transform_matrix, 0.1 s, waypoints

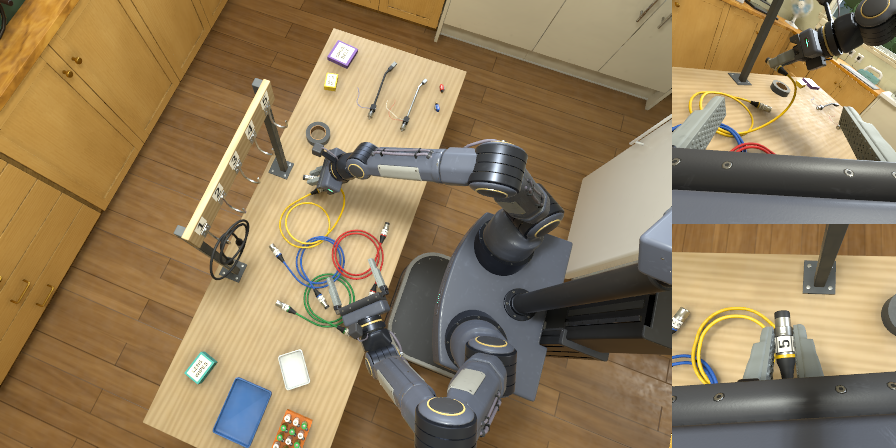R 632 -107 153, 60 9 -79, 13 -99 -1, 17. L 435 113 197, 65 -76 -7, -67 -62 41, 110. Base. Camera 403 282 1222, 11 -26 -96, -93 -37 -1
right matrix: 0.789 0.132 0.600 0.632 0.099 -0.991 0.089 -0.107 0.607 -0.011 -0.795 0.153; gripper: 0.017
left matrix: 0.355 -0.670 0.652 0.435 0.221 -0.617 -0.755 0.113 0.908 0.412 -0.071 0.197; gripper: 0.110
base: 0.000 0.000 0.000

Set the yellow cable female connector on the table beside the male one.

right matrix: 0.806 -0.026 0.592 0.612 -0.024 -1.000 -0.012 -0.142 0.592 -0.005 -0.806 0.137; gripper: 0.000
left matrix: 0.354 -0.670 0.652 0.435 0.221 -0.618 -0.755 0.113 0.909 0.411 -0.071 0.197
base: 0.000 -0.001 0.000
